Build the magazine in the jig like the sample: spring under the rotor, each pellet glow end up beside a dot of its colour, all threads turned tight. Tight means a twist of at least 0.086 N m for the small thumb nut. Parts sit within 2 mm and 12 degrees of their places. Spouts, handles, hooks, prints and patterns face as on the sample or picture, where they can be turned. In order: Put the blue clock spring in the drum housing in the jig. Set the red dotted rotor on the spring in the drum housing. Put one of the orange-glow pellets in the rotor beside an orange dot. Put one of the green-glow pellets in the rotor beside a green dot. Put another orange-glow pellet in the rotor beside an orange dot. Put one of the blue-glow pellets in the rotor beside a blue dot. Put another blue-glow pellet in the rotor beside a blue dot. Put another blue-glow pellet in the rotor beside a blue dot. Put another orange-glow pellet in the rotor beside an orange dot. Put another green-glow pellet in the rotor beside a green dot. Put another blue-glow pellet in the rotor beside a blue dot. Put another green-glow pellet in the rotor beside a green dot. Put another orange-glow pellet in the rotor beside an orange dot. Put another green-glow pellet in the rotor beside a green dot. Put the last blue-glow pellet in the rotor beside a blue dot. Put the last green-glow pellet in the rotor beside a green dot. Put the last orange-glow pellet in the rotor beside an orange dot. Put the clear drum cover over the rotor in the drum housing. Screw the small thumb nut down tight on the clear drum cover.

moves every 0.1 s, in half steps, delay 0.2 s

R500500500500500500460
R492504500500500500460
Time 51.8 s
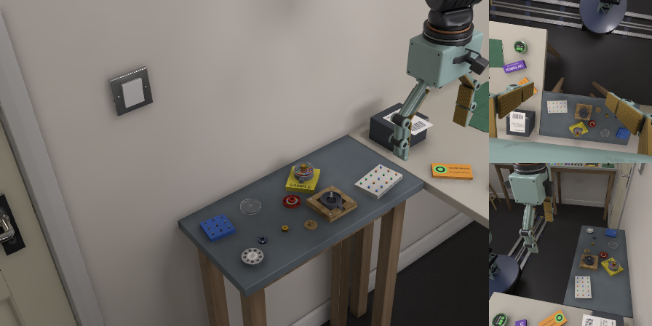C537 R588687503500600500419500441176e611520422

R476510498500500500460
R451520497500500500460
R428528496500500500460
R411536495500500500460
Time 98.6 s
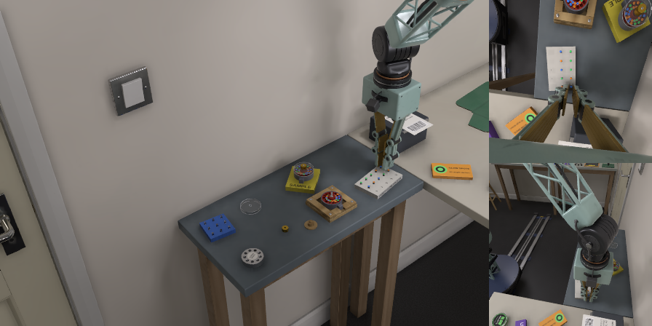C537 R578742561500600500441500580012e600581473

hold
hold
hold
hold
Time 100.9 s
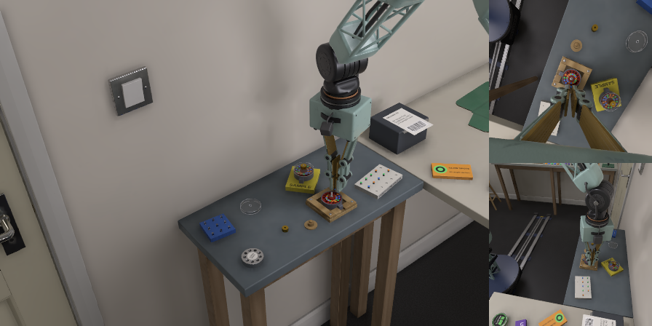C537 R544736533500600500422500563003e578568458

hold
hold
R500500500500500500510
R500500500500500500506
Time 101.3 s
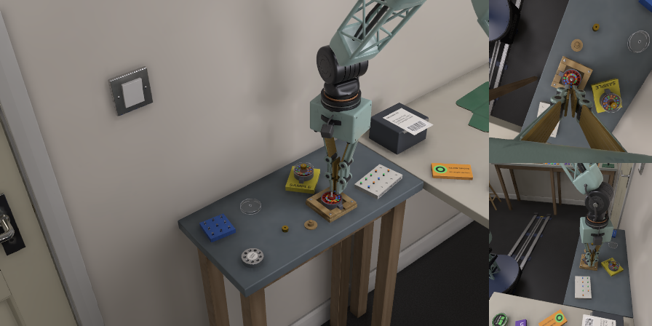C537 R544738533500600500421500562003e578569458

hold
hold
hold
hold
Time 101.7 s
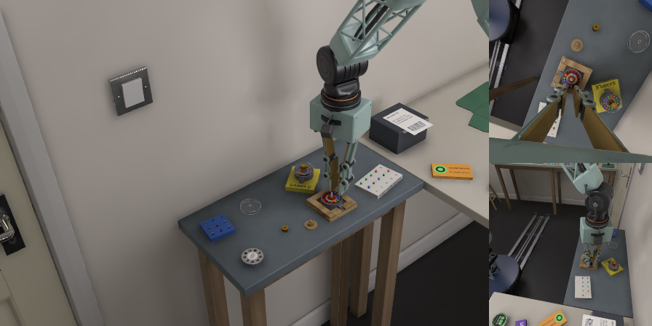C537 R544738533500600500421500562016e578569458

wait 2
R504492502500498500500
R510484507500494500500
R527482524500490500500
R546488541500488500500
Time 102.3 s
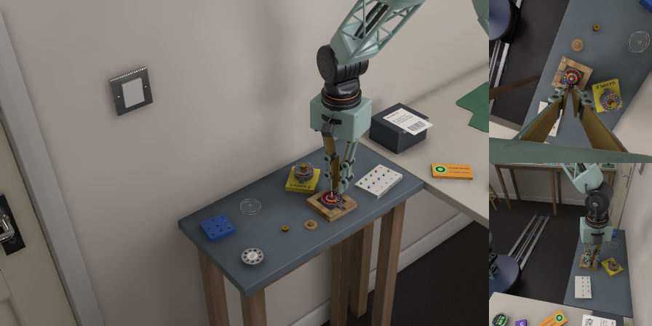C537 R544737534500600500421500561012e578569458

R566494556499488501500
R571498562499486501500
R577502565500486500500
R575504564501486499500
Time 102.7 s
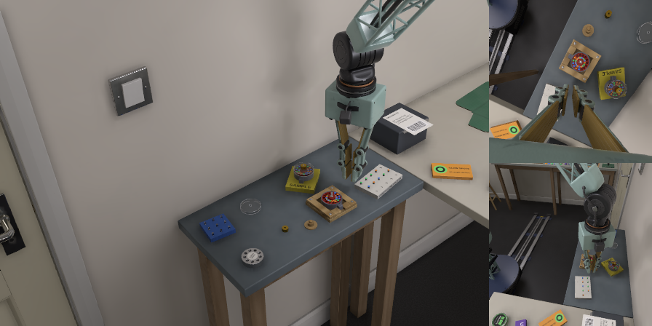C537 R555734543500600499416500554012e585569461

R566508556503486500500
R551518543503488500500
R529524525503490497500
R509522510503492497500
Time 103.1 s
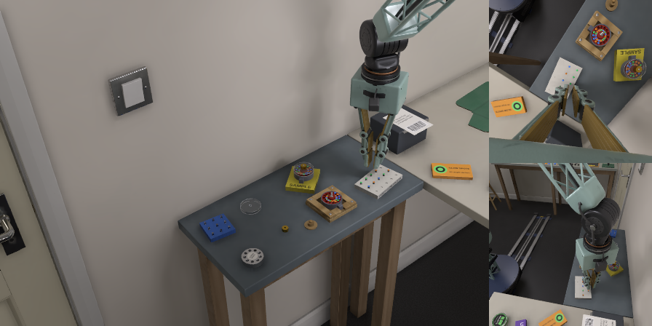C537 R570736555499600499410500544012e595575468

R500514503
hold
hold
R499500499
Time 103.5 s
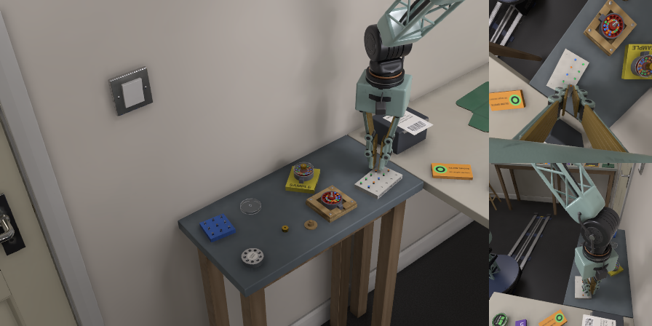C537 R573740558500600500408500540012e597579471

hold
R500508500
R500512500
R500514500
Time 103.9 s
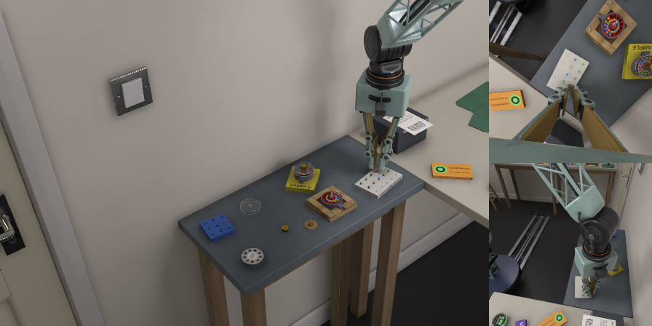C537 R573740558500600500408500540012e597579471

R500508500
hold
hold
R500500500500500500488
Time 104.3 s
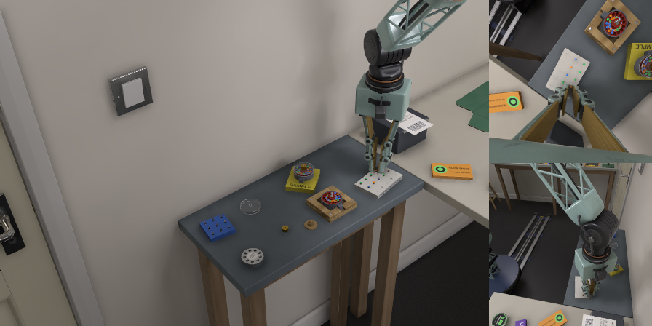C537 R573742558500600500408500540012e597580472

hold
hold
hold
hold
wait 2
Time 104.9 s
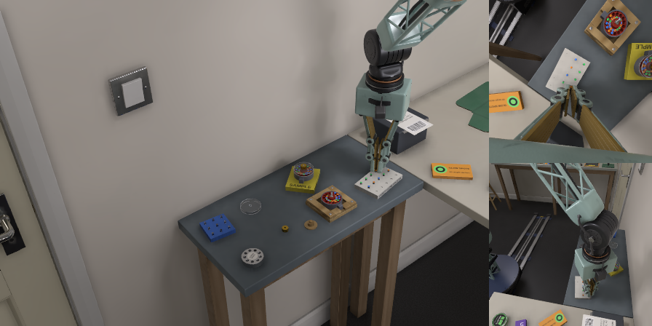C537 R573742558500600500408500540003e597580472

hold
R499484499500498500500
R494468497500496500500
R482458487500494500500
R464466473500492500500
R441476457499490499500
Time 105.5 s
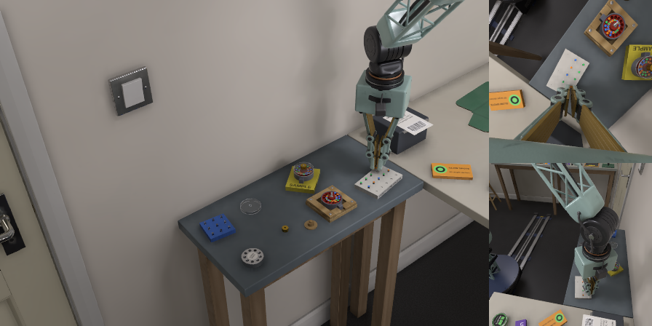C537 R572738557500600500408500539003e597578470

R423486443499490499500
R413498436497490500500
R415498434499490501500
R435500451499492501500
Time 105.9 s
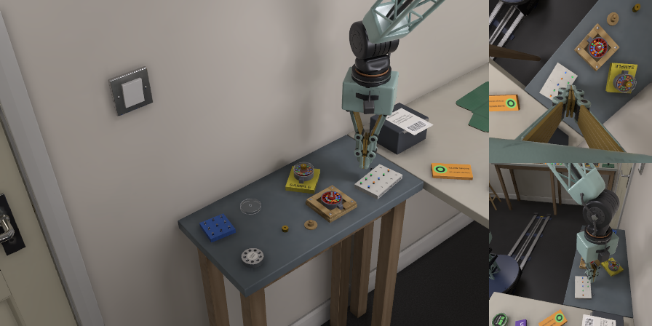C537 R560733549500600501405500532000e590571464

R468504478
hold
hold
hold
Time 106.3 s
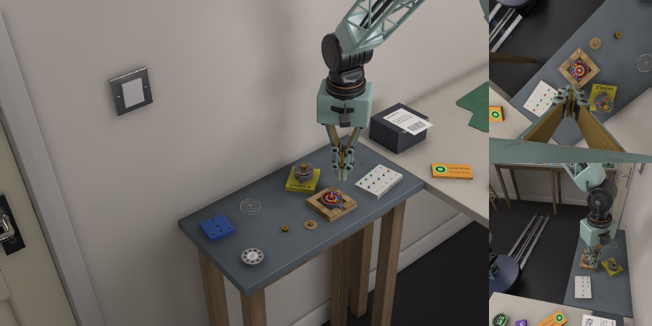C537 R547733539501600501404500527000e581568459

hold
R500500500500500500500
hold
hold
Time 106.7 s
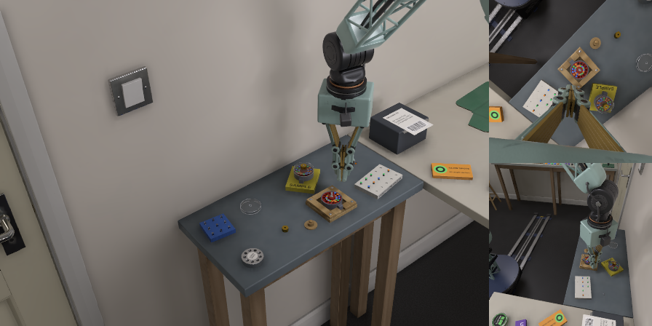C537 R547733539500600500404500527000e581569459

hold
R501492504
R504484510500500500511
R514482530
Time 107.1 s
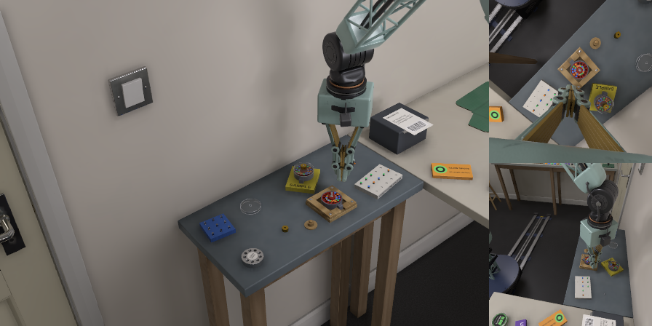C537 R547733539500600500404500527000e581568459

R523488552500502500500
R531496572
R535502582
R534510581
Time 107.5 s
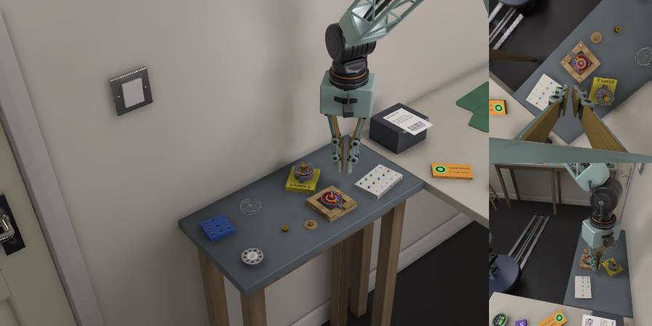C537 R550730545500600500404500528011e584570461

R530522571
R521534549503502500500
R512544530
R507544513
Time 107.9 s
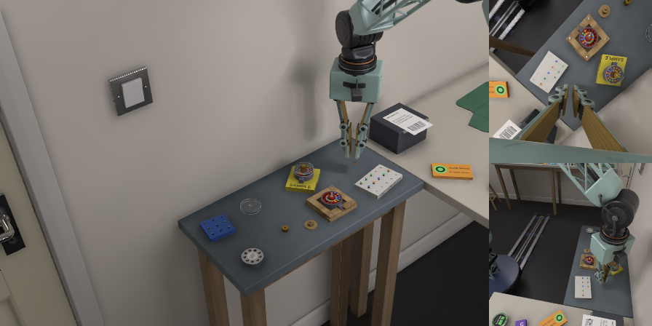C537 R557732562500600499404500528011e589582470

R501536504
R500522500
R499508499
R500502497
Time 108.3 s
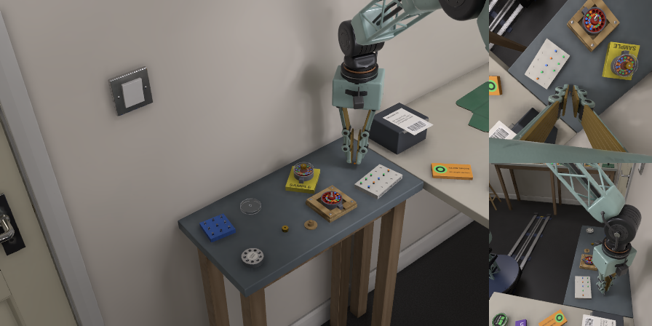C537 R559741566500600499404500529011e589589474

R500502500
hold
hold
hold
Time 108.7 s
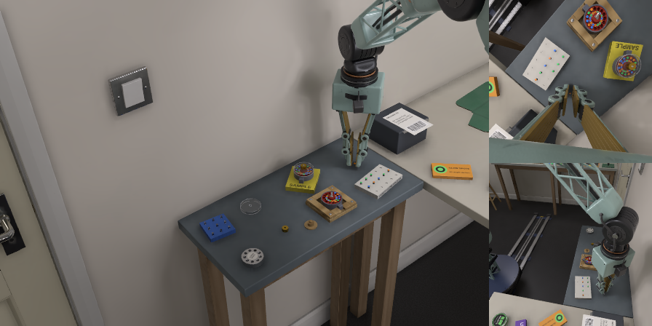C537 R559742566500600500404500529011e589589474

R500506500
R500512500
R500512500
R500506500
hold
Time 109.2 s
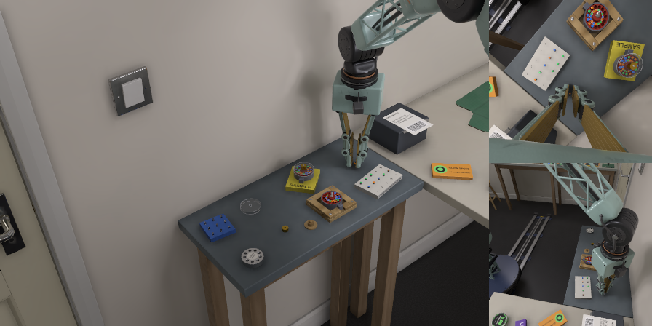C537 R559743566500600500404500529011e589590474

R500502500500500500489
hold
hold
hold
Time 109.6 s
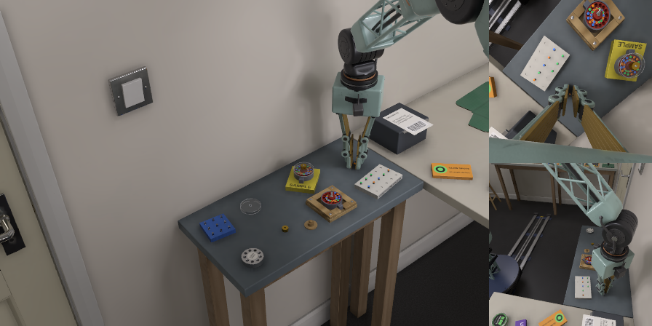C537 R559744566500600500404500529009e589591474

hold
hold
hold
hold
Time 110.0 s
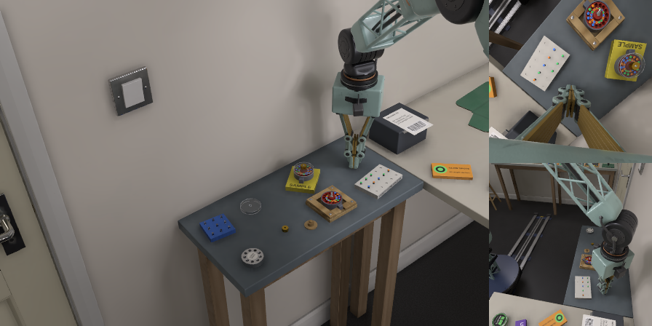C537 R559744566500600500404500529000e589591474

hold
hold
R500498500
R500498500500500500511
R500498500
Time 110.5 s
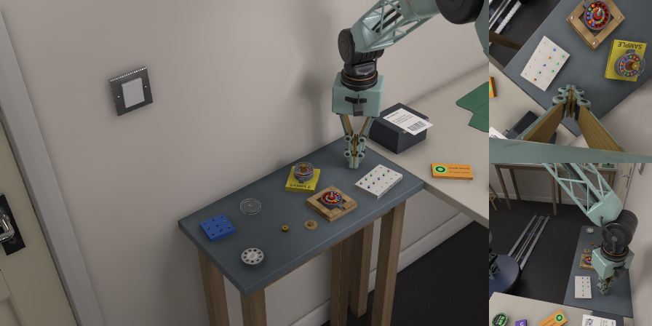C537 R559744566500600500404500529000e589591474

hold
hold
hold
hold
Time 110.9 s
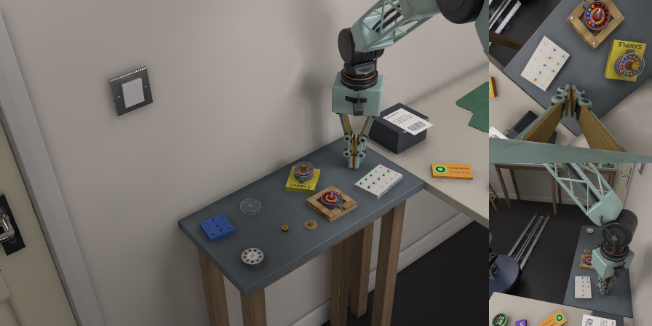C537 R559744566500600500404500529001e589591474

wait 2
R499504501
R499506501
R500508500
hold
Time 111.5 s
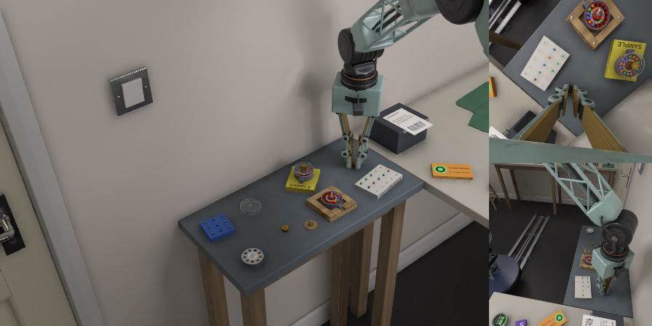C537 R559744566500600500404500529011e589591474

hold
hold
R500500500500500500489
hold
hold
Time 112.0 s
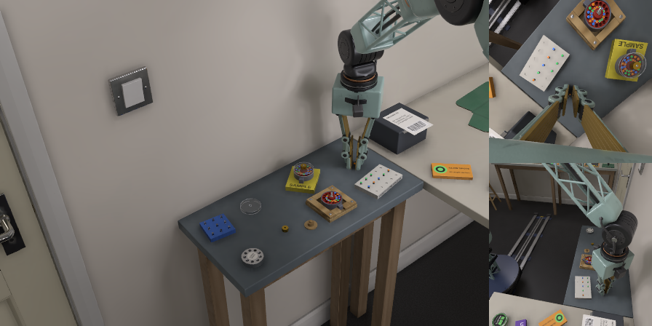C537 R559745566500600500404500529011e589591475

hold
hold
hold
hold
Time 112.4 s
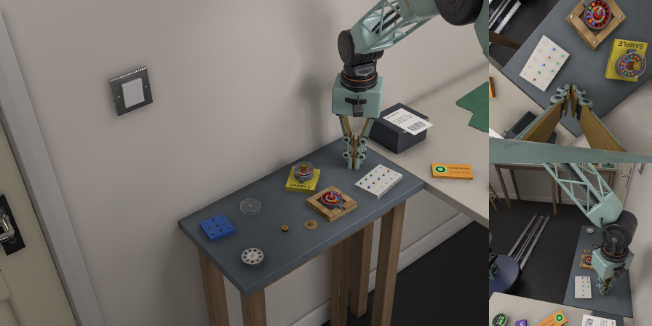C537 R559745566500600500404500529003e589591475

hold
R500488500500484500500
R500476500500466500500
R496460496500446500500
R489454491499430499500
R475458482499422499500
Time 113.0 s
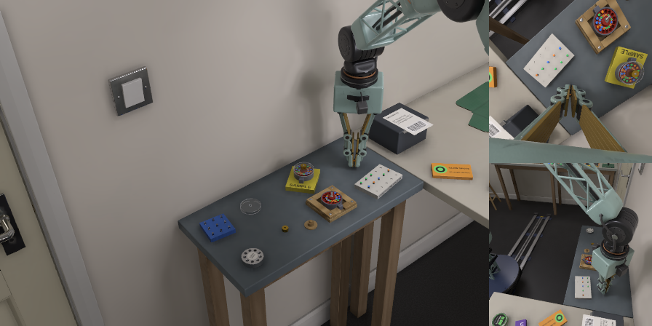C537 R559742566500600500401500512003e589590474

R463470472499422499500
R449482457499422499500
R437488449499422499500
R431498446497424500500
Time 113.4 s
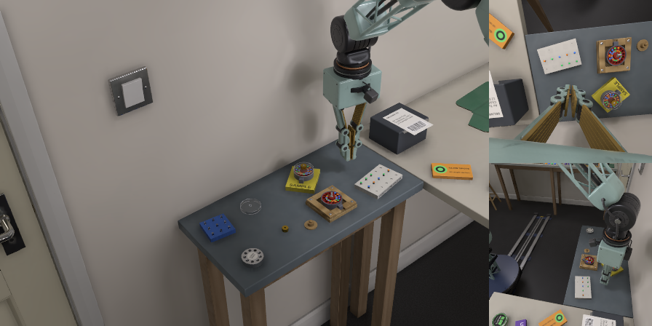C537 R553734561500600500411500455003e587583470

R430500445499422501500
R431500443499422501500
R431500443499422501500
R431500443497422500500
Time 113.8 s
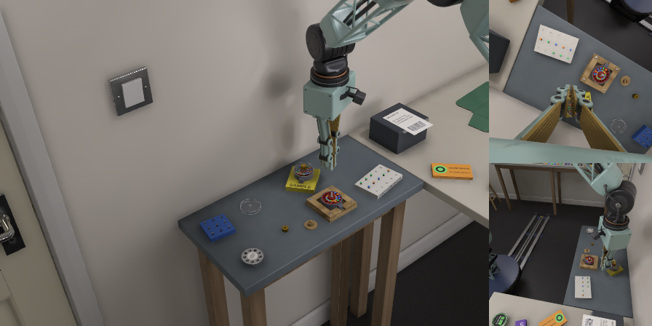C537 R538733549500600501451501413003e578578464

R433498445497422500500
R433502445499422501500
R436508448499422501500
R449516460499422501500
